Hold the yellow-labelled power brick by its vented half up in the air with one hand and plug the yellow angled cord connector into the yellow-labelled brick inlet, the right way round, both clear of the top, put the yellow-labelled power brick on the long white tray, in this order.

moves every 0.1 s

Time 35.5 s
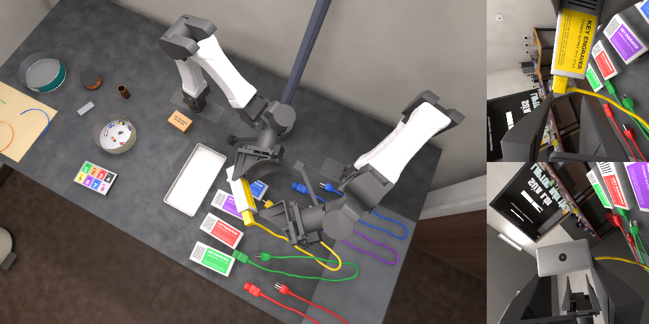C573 R496688294467509406548587491058 L514680270415548478551586489045

L550522476493495484500
L552526473492495481500
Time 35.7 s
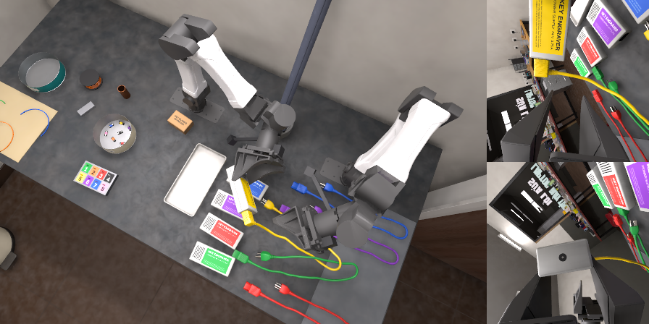C573 R496688294467509406548587491058 L523685266421556473560579487045

L552524472491495481495
L553524470490495480500
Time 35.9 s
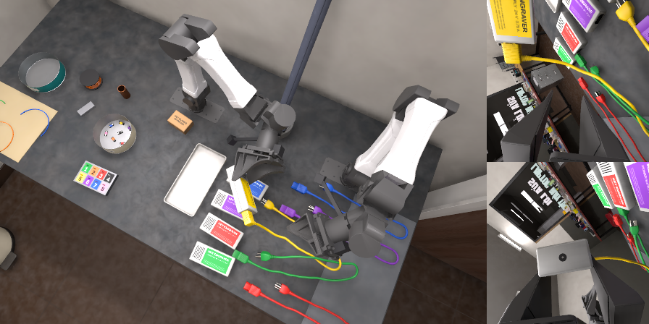C573 R496688294467509406548587491058 L531689262428562469568572486045

L553525470490494480491
L555525469491494480500
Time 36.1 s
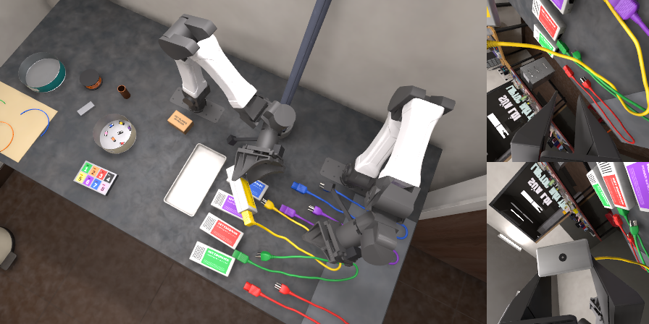C573 R496688294467509406548587491058 L543695256440570461579559484032

L556526468491494479500
L556529470493494479500
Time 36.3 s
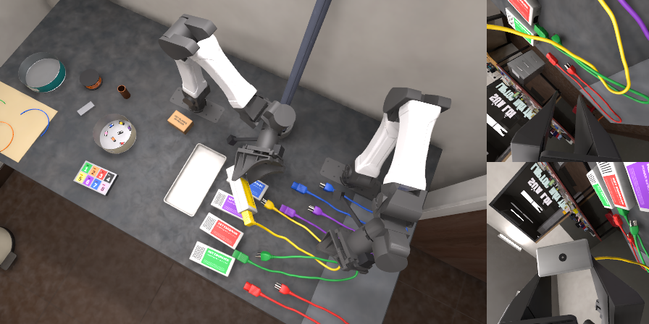C573 R496688294467509406548587491058 L551698251448572455585551483032

L556533472494494479500
L557537474494494478500
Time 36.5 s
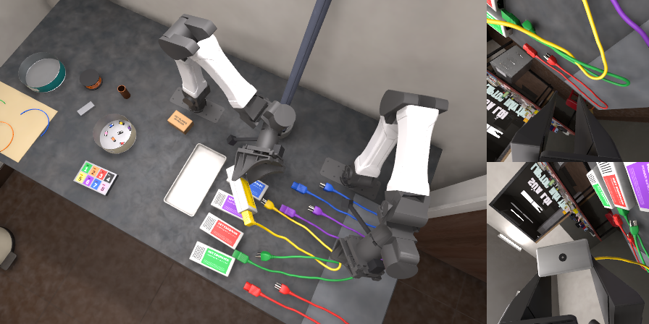C573 R496688294467509406548587491058 L564704244463577448593535485032

L557539476494495478500
L553537478494496480500
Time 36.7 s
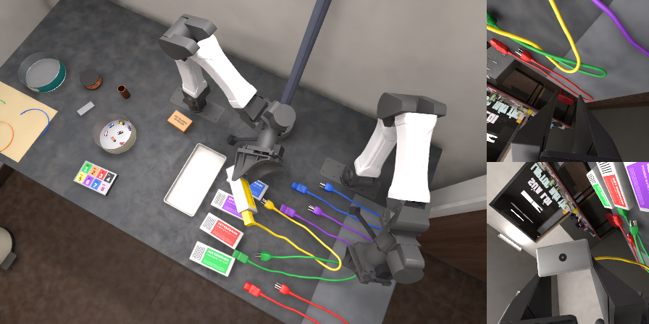C573 R496688294467509406548587491058 L574711239476579444597520487032

L544532481495496483500
L532525486496497487500
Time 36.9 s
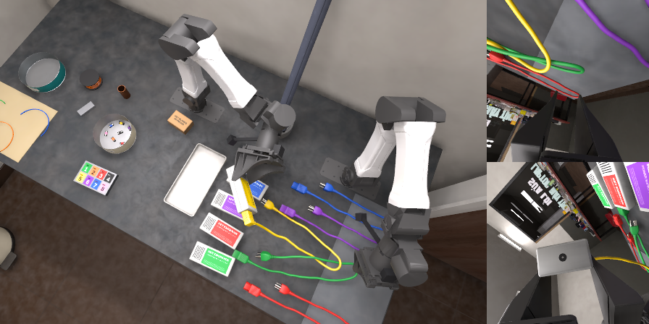C573 R496688294467509406548587491058 L581715236484579441599511488032

L521518492498498491500
L513512497
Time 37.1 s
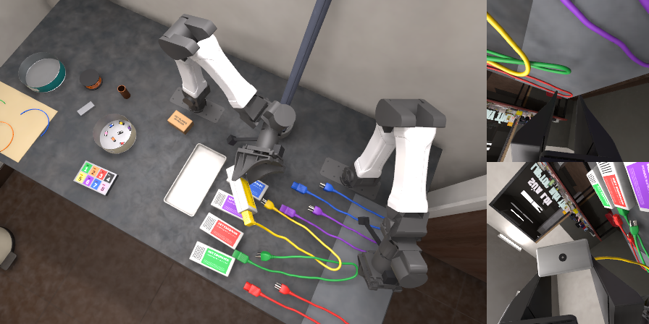C573 R496688294467509406548587491058 L587719234492579439599502490032

L507508499500499497500
hold
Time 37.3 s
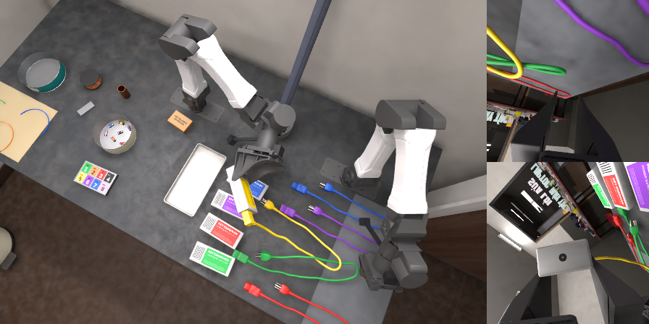C573 R496688294467509406548587491058 L588720233493578438599501490032

hold
L501505501503500499500
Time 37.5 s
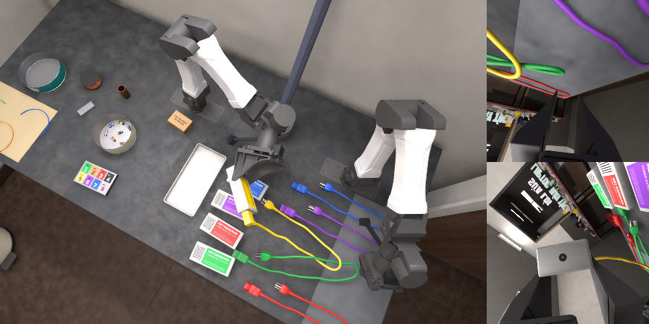C573 R496688294467509406548587491058 L588720233494578438600501490032

L499506501506500498500
L497506501511500497500
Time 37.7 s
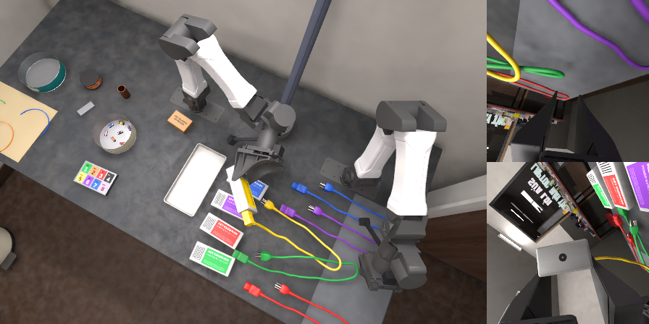C573 R496688294467509406548587491058 L588722234494581441600500490032

L494503499513500496500
L491503497515501496500
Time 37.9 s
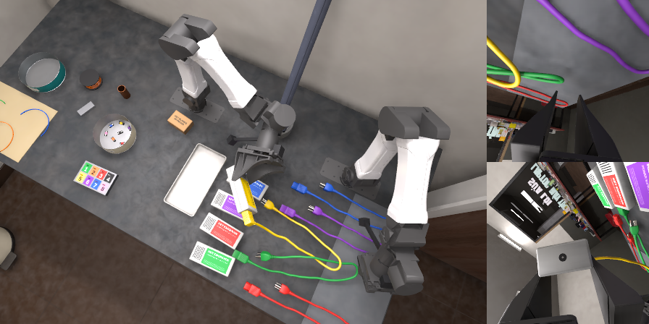C573 R496688294467509406548587491058 L587723234496586448600499490032

L491505498516500496500
L493510499516500496500
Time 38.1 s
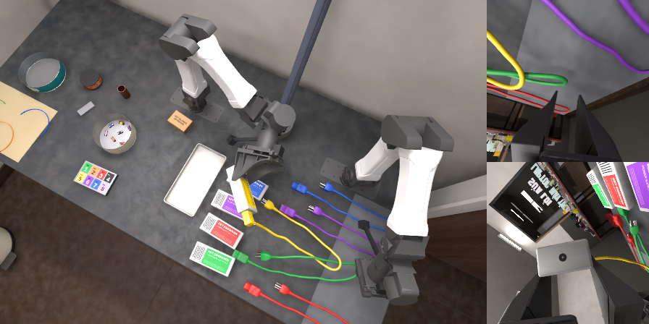C573 R496688294467509406548587491058 L585724234497590457599498490032

L495513500514500496500
L497515500512500497500
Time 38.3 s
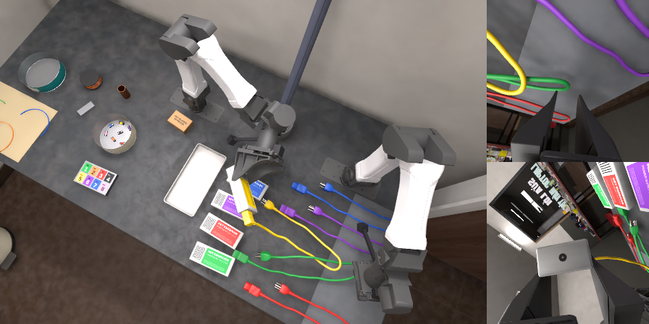C573 R496688294467509406548587491058 L584727234499594466599497489032

L498514500509500497500
L499511499506500498500
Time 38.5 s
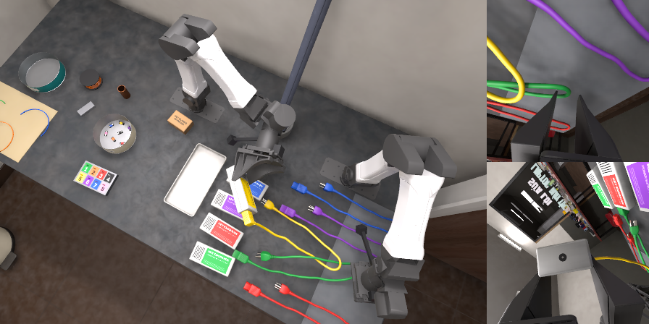C573 R496688294467509406548587491058 L584729234500596472599496489032

L498507498
hold
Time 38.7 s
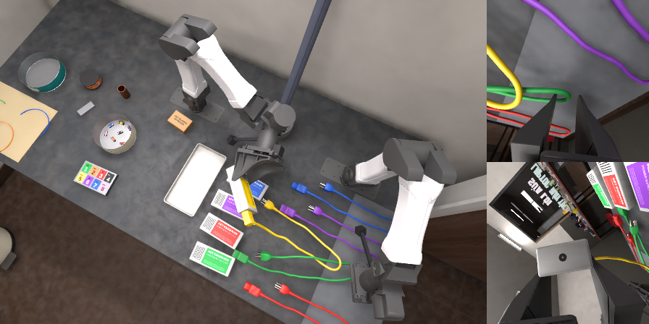C573 R496688294467509406548587491058 L584731234501597474599496489032

hold
hold
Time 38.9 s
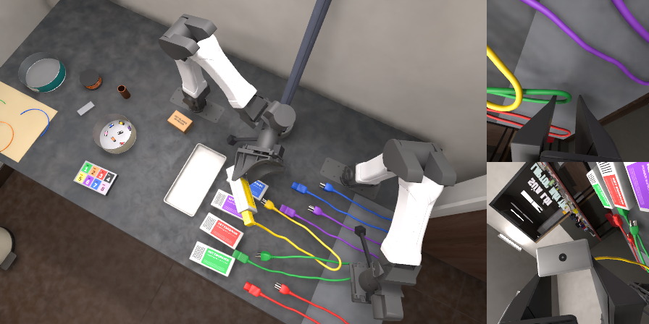C573 R496688294467509406548587491058 L584731234501597475599496489032

L499499497500500499474
hold
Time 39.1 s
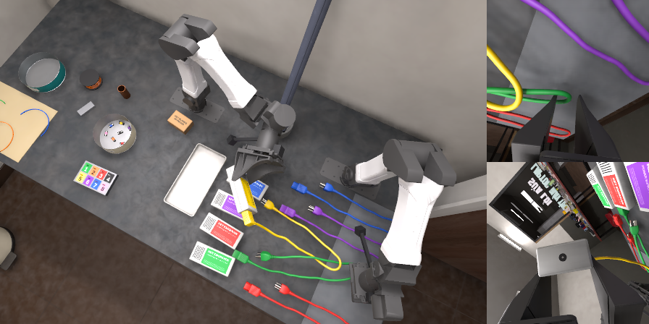C573 R496688294467509406548587491058 L584731234501597475599496489031

L499500498
hold
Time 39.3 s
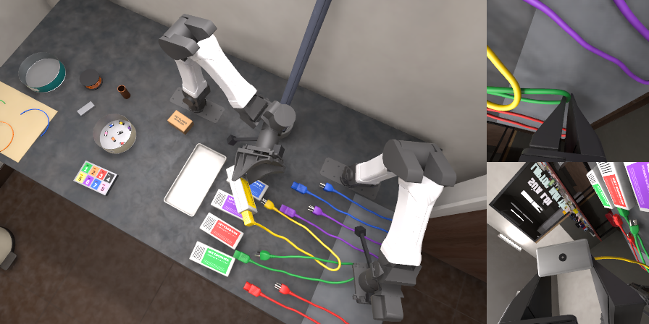C573 R496688294467509406548587491058 L584731234501597475599496488006

hold
L499500499500500500497
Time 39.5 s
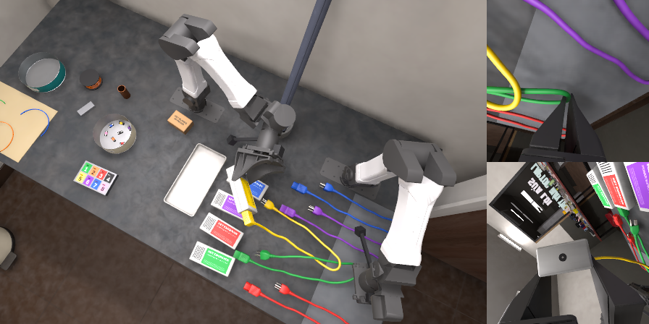C573 R496688294467509406548587491058 L584731234501597475599496488006

hold
L499500499501500500506
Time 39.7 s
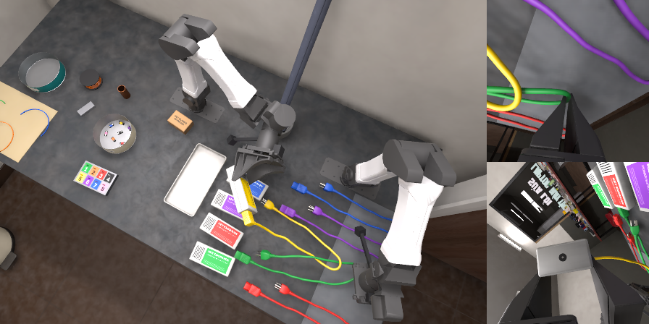C573 R496688294467509406548587491058 L584731234501597475599496488005

hold
hold
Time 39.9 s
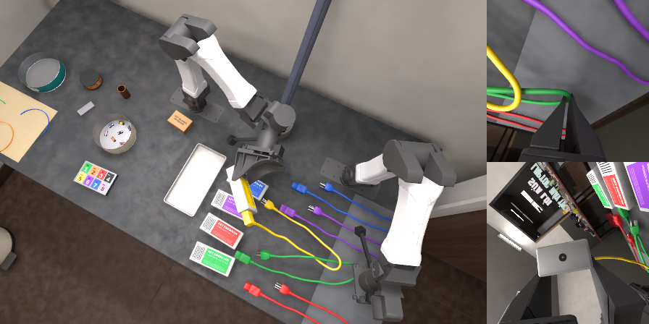C573 R496688294467509406548587491058 L584731234501597475599496488006

hold
R498487499496502495500 L501500496499501500500
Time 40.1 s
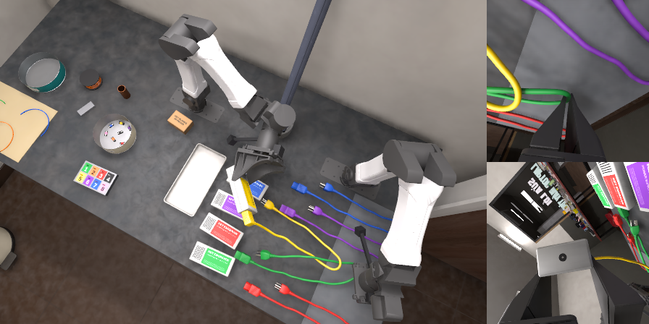C573 R496688294467509406548587491058 L584731234501597475599496489006

R498488500 L503500492497502501500
R495489501495504493500 L505500486495504502500
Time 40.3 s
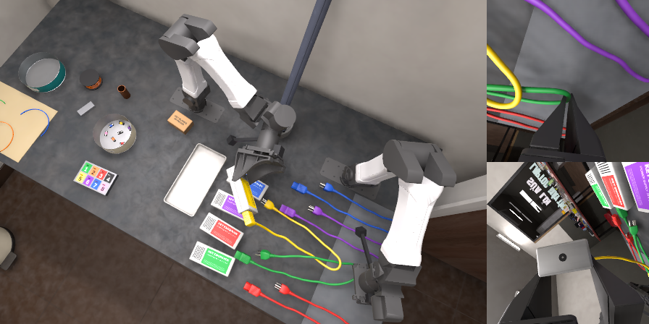C573 R496689293468509406549587492058 L584731233500596473599496487006

R490492502495505490500 L510501481493505503500
R483496504496507485500 L514502476492506503500
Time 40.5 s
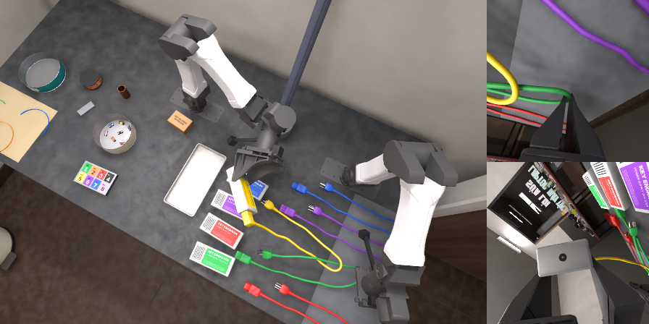C573 R495690294468511406552585492058 L586731230496595469598498483006

R476499507496510481500 L517502472490507503500
R471500509495512479500 L518503471490508503500
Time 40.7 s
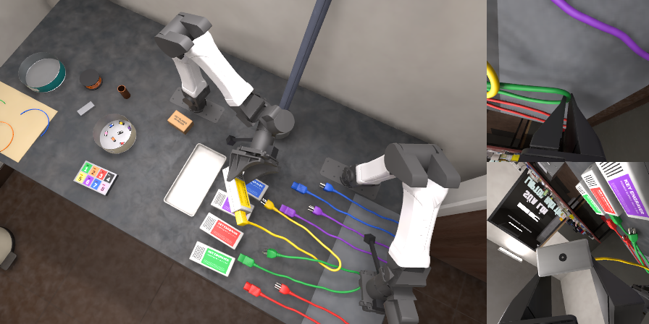C573 R492694295466517408560579492058 L588731225492593464597500478006

R470498509494513478500 L519502470489508503500
R469498509494513478500 L518502470489508503500
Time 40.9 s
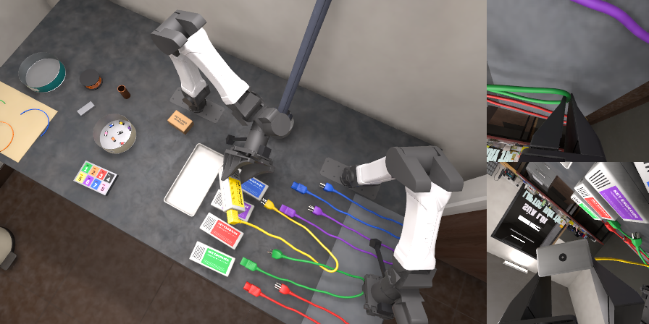C573 R489697296465521409568573491058 L590732222488591461596502473006

R468498510495514479500 L518501468488507502500
R467498512495516480500 L518501466487507502500
